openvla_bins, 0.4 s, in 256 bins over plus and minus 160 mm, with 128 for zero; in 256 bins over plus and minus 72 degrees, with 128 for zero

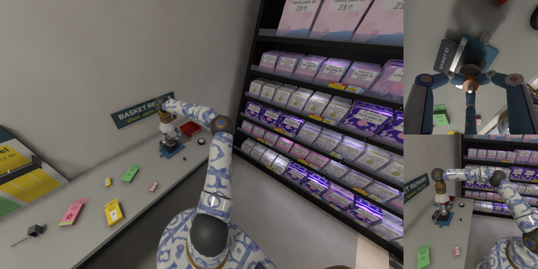R -190 36 820, 0 74 67, 67 50 -55, 22, tips 0 -20 132, 16 8 133, -16 9 132. Base. Camera 650, 0 -75 -66

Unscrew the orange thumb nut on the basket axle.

127 129 128 128 160 158 60 128 122 128 133 131 128 122 130 128 128 128 128
